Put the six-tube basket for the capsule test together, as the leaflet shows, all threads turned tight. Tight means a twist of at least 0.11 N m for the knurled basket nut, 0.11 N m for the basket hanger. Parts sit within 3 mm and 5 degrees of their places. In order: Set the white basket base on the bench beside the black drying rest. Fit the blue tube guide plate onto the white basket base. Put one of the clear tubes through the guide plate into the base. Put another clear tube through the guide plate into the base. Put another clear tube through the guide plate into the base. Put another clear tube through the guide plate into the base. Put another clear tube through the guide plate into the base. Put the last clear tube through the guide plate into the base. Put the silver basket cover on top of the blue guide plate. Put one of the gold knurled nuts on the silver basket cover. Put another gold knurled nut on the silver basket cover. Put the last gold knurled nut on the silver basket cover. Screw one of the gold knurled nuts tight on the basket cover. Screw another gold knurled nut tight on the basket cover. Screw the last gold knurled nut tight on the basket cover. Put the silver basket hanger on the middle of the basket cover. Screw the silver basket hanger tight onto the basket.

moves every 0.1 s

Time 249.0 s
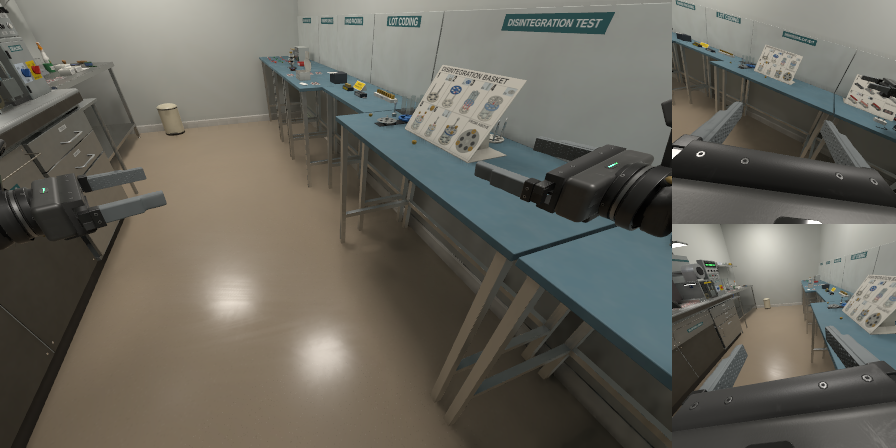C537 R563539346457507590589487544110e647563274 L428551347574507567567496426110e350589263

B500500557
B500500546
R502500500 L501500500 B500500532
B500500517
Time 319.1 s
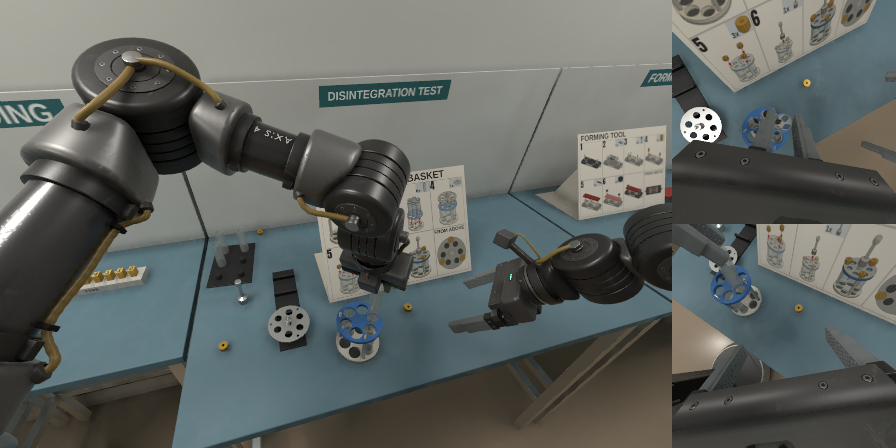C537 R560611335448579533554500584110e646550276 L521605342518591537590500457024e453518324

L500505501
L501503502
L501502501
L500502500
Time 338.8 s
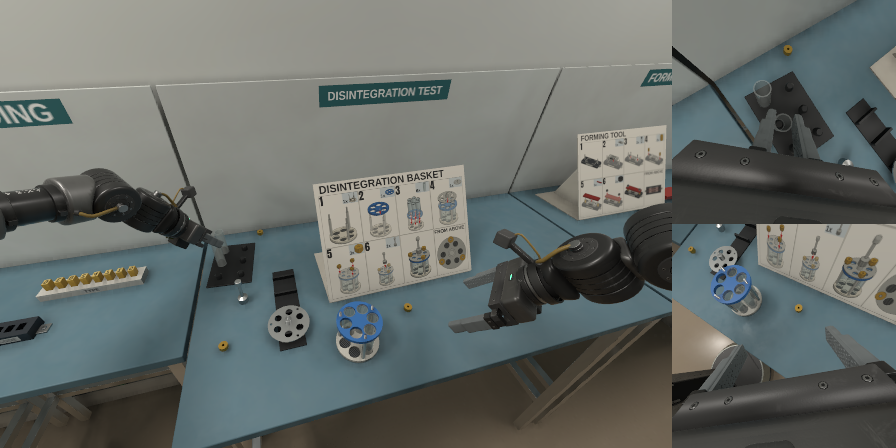C537 R560611335448579533554500584110e646550276 L417624398532582548584500445023e372546309

hold
hold
L500501500
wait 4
L500492500e500493499
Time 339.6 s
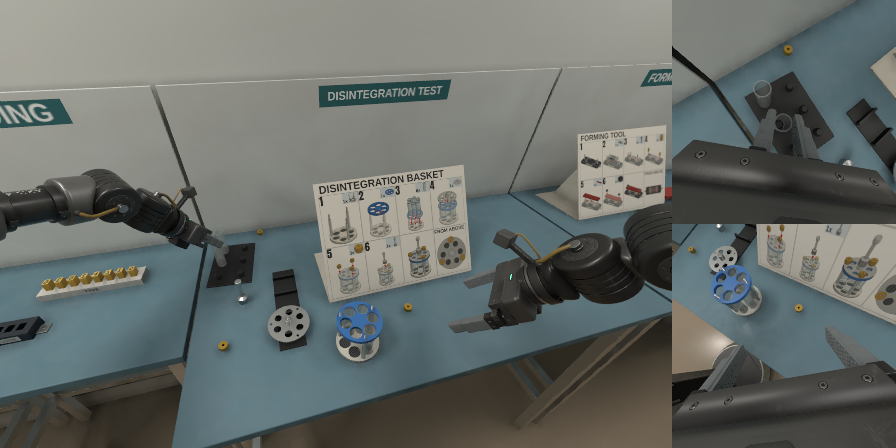C537 R560611335448579533554500584110e646550276 L417625398532581548584500445023e372546309

L500481499e499487497
L503463498500501500500e499478495
L507452495500502501500e499473493
L518449488500506501500e501472494
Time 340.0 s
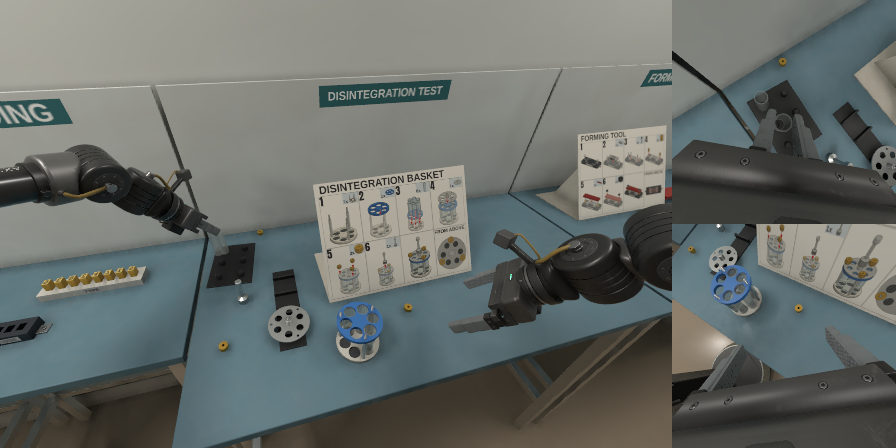C537 R560611335448579533554500584110e646550275 L418613397532581548583500444023e372539307

L530457479499510502500e502474494
L542472471498514502500e505478497
L549485467498517503500
L552495465498518503500
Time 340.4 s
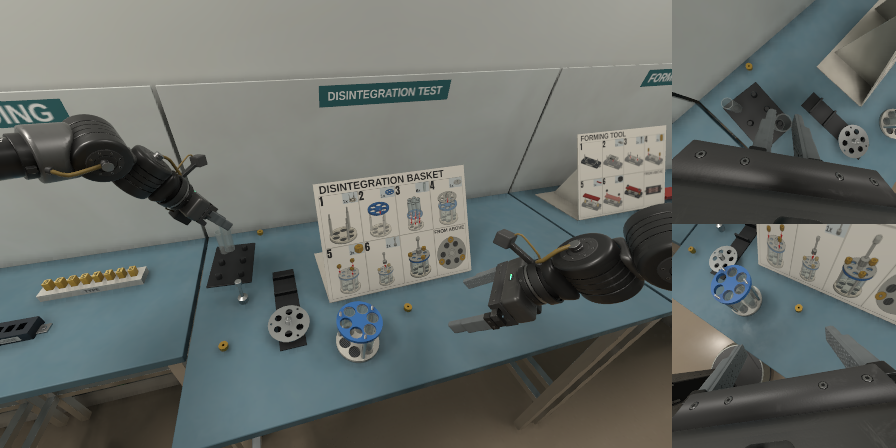C537 R560611335448579533554500584110e646550276 L435600385538583540570502429023e374530306

L552498464499518503500
L552499464498518502500
L552499464498518502500
L553499463498518502500e522488512
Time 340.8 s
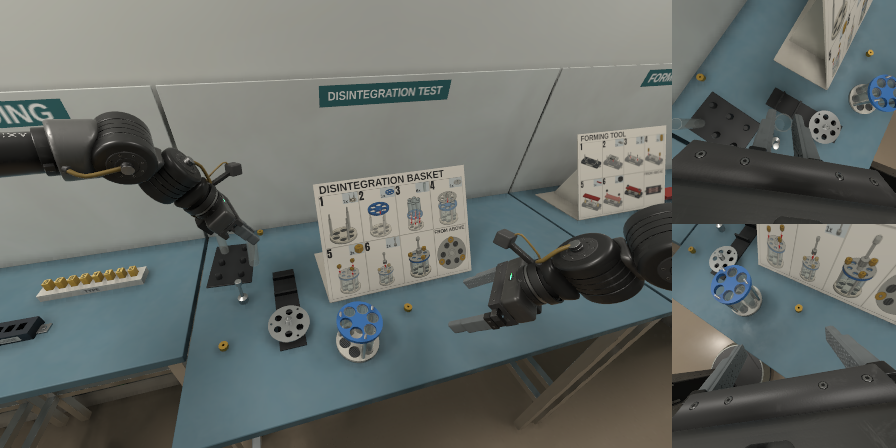C537 R560611335448579533554500584110e646550276 L455600371543586529551503414023e379527310

L552499463499518503500
L552499463499518503500
L551499463498518503500
L551499463498517502500
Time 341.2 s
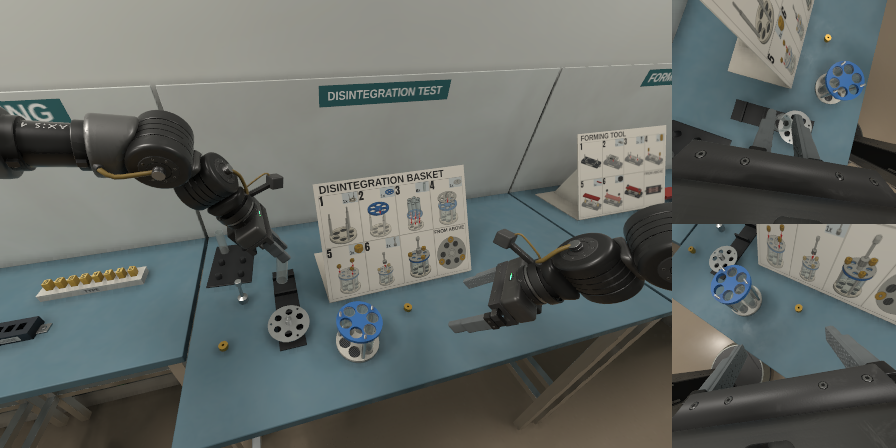C537 R560611335448579533554500584110e646550276 L475599357545588516529503404023e390522315

L550499464498517502500
L551499463499518503500e541488514
L551499463499518503500e545487513
L552498463499518503500e547488512
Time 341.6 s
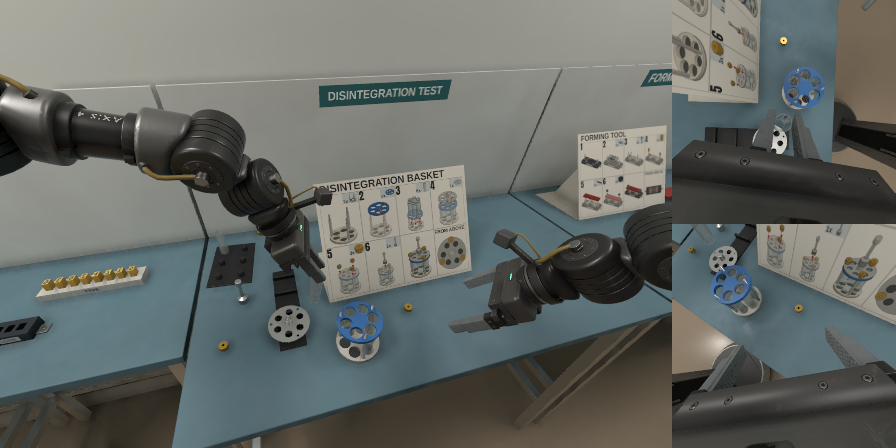C537 R560611335448579533554500584110e646550276 L495599342544590505506502400023e405518320

L551499463498518502500e548491510
L548501465498517502500e549496509
L544505468498516502500e547499507
L530512478499511502500e534505507
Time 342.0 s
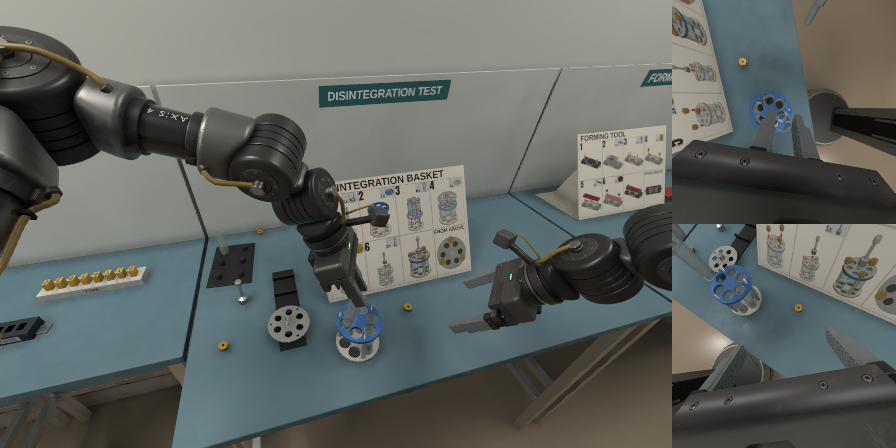C537 R560611335448579533554500584110e646550276 L513600329540591493483500401023e424516324

L514516490
L502513498
hold
hold
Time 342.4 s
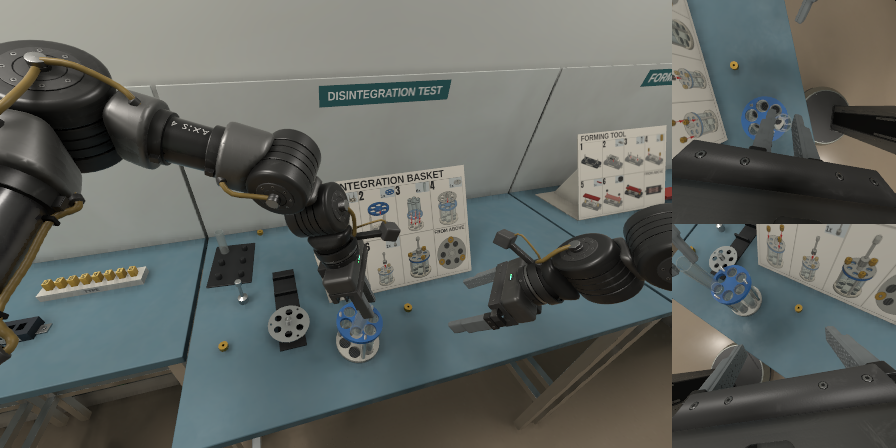C537 R560611335448579533554500584110e646550275 L515605328540591492481499402023e429519326

hold
hold
L500501500
L499503500
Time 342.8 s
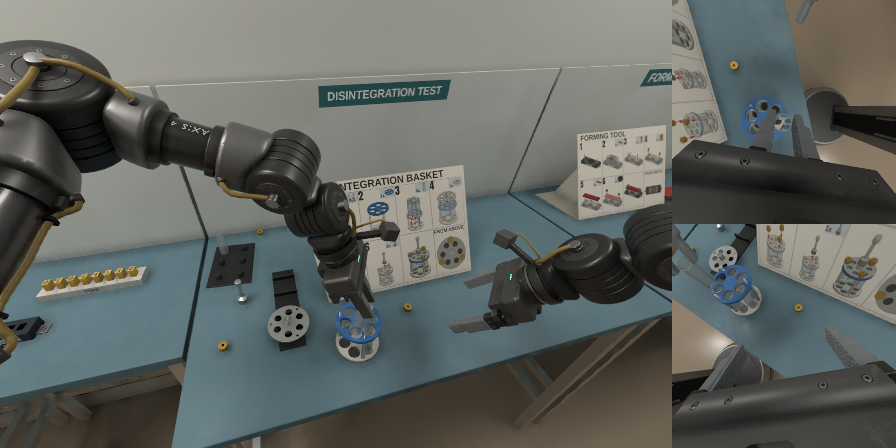C537 R560611335448579533554500584110e645550276 L515605328540591492481500402023e428519326

L499505500
L501504499
L502502499
L502502500
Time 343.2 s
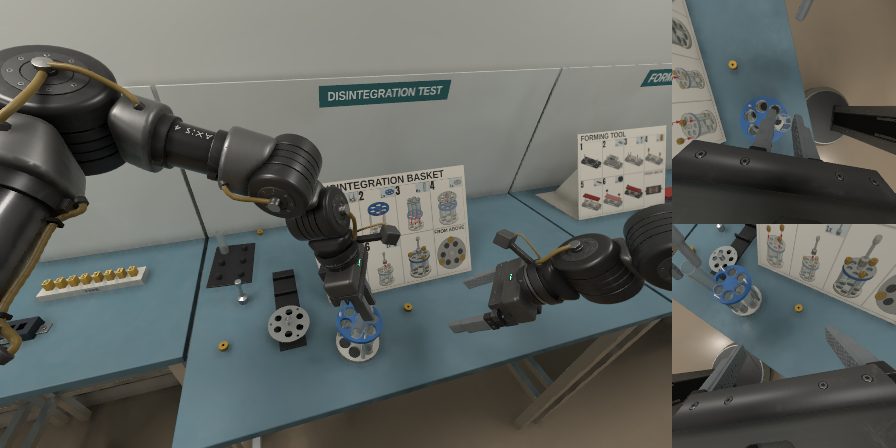C537 R560611335448579533554500584110e646550276 L515606328540591492481499402023e429520326

L501503500
L499504500
L498504500
hold
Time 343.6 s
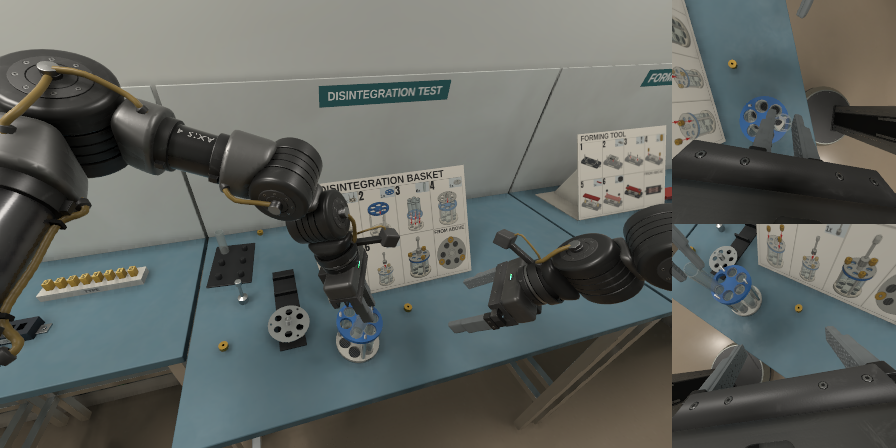C537 R560611335448579533554500584110e646550276 L515608328540591492482500402023e429520326

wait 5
L499500500
hold
hold
hold
L497502500499500495500
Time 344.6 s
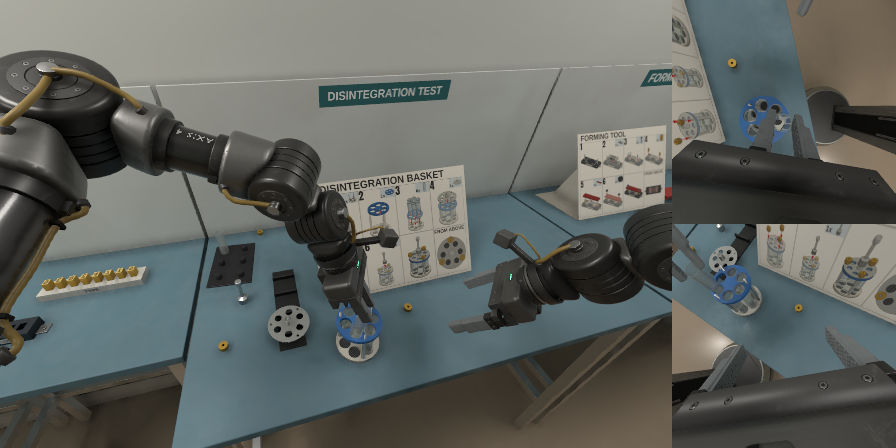C537 R560611335448579533554500584110e646550276 L515608328540591492481500402023e429521327

L494504501499500491500
L491510501498500488500
L491514502498500488500
L493520501498500490500
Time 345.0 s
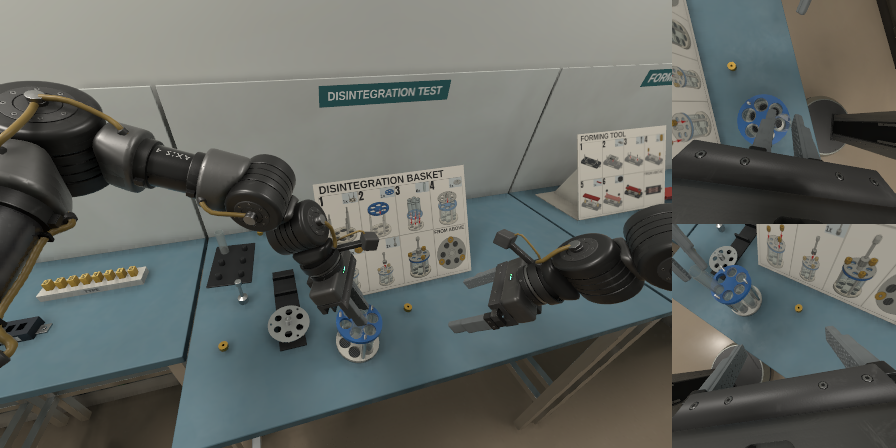C537 R560611335448579533554500584110e646550276 L512610328550586490481500402023e418529328

L496522501499500493500
L499522500
L500518500
L500513500
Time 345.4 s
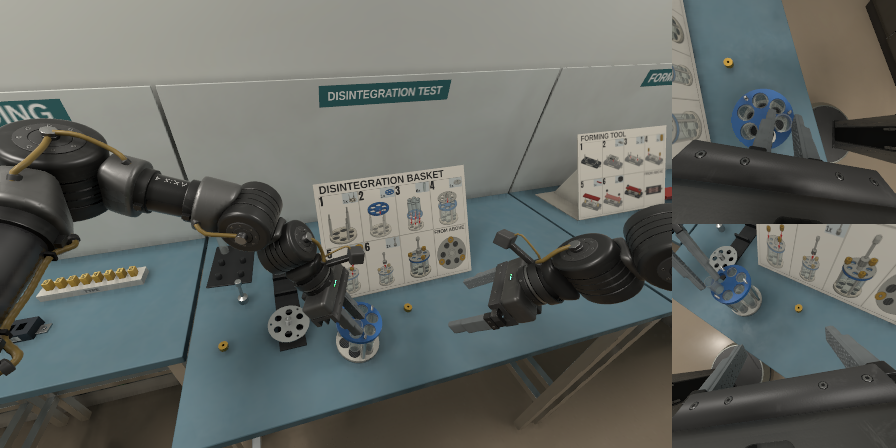C537 R560611335448579533554500584110e646550276 L511618328557582489481500402023e414538329

L500508500
hold
L500501500
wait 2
L499501499
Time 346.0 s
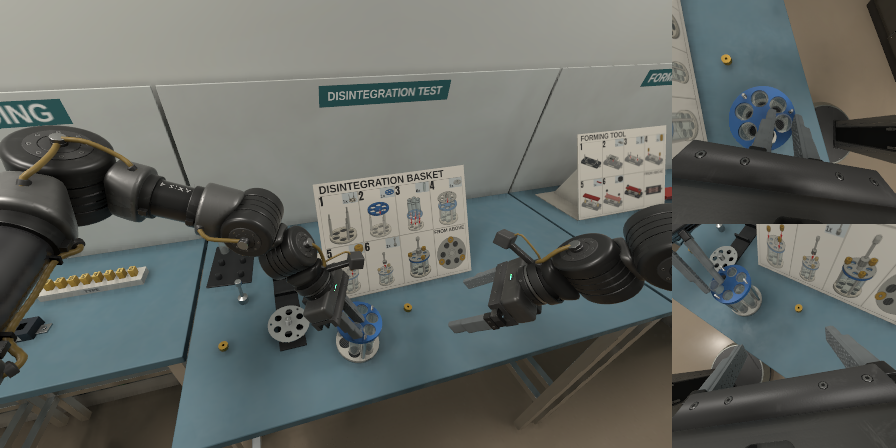C537 R560611335448579533554500584110e646550276 L511621328557582489481500402023e414540330

L499503499
L500504499
L500504500501500500510
L500502500501500500509
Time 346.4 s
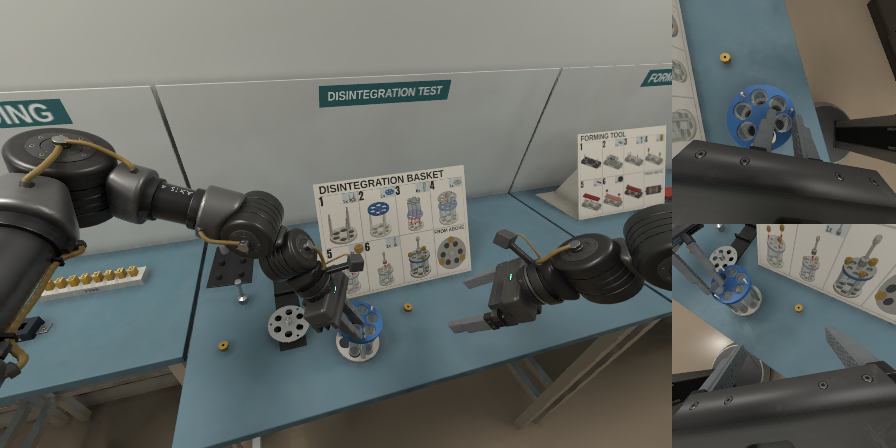C537 R560611335448579533554500584110e646550276 L511622328557582489481500402023e414541330

L500501499500500500500
hold
hold
hold
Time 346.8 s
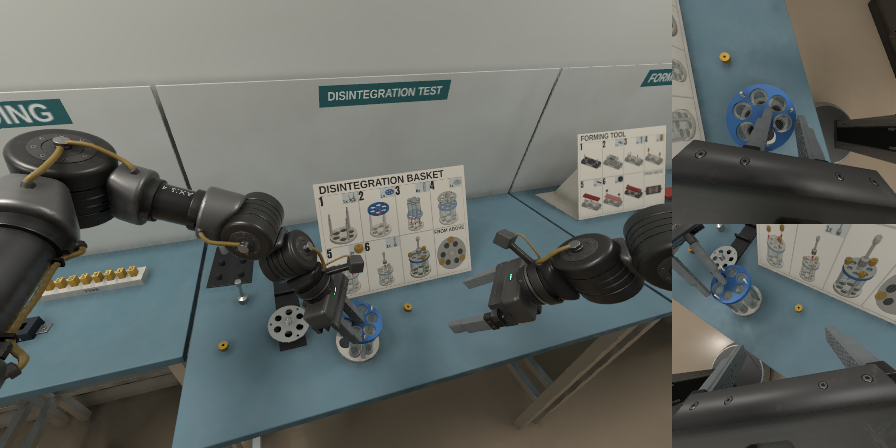C537 R560611335448579533554500584110e646550276 L511623328557582490481501402032e414541330

L500499500500500500483
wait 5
L500500500500500500490
hold
L500498500e502494499
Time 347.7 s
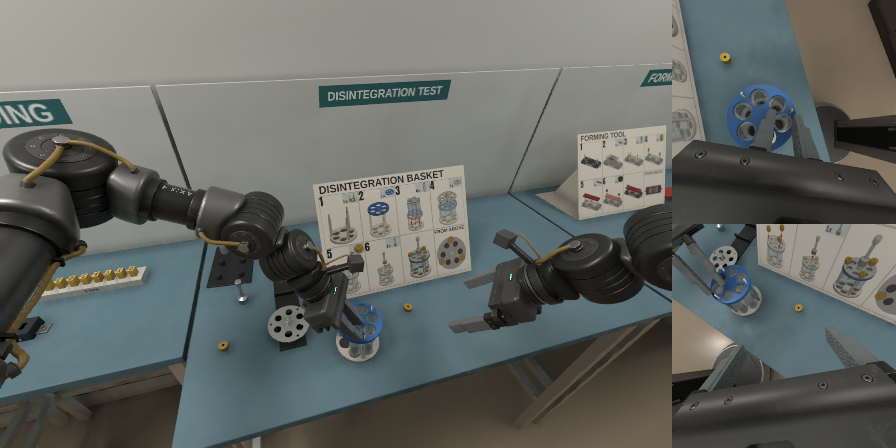C537 R560611335448579533554500584110e646550276 L511623328557582490481501402023e414541330

L500495500e502492499
L500494500e501493499
L500496500500500501500e500497500
hold
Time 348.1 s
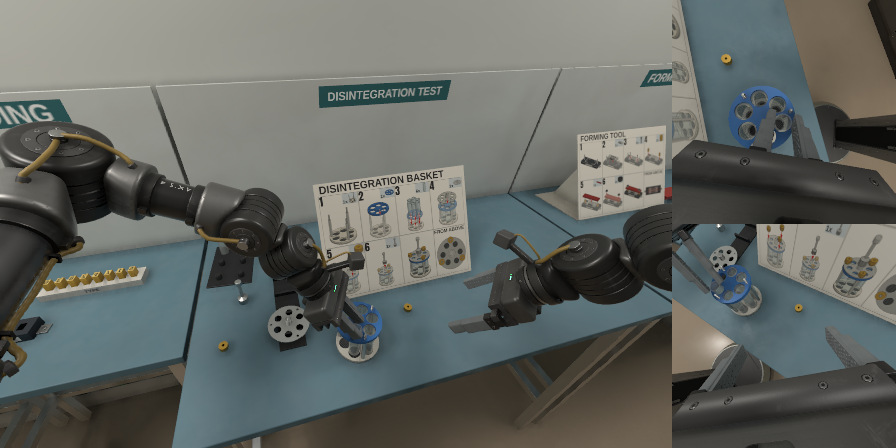C537 R560611335448579533554500584110e646550276 L511621328556582490481501402023e415538330

hold
hold
L500501499
L500503498
L500504498
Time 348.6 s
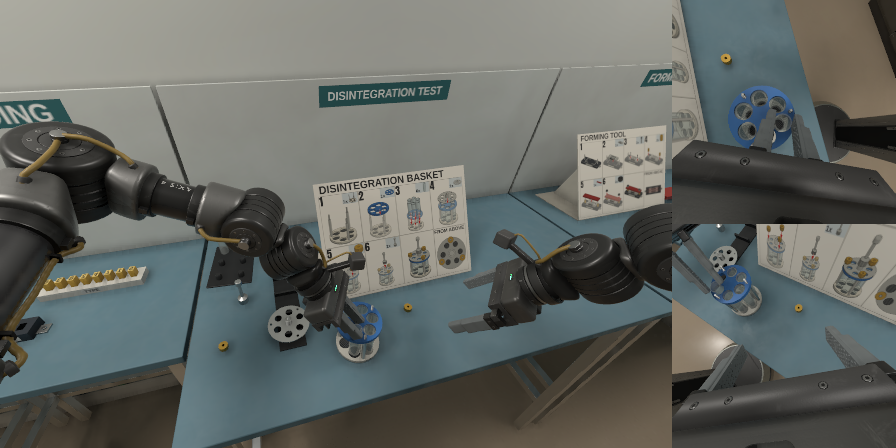C537 R560611335448579533554500584110e646550276 L511622328556582490481500402023e415539330

L500504499500500500510
L500502500500500500509
hold
hold
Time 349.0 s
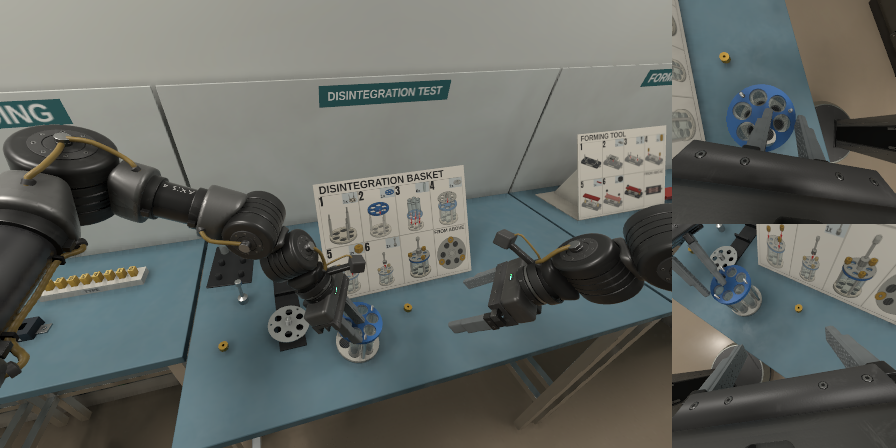C537 R560611335448579533554500584110e646550276 L511623328556582490481500402032e415540330

hold
hold
L499492501
L496484504500499500510
L482482515500494500500
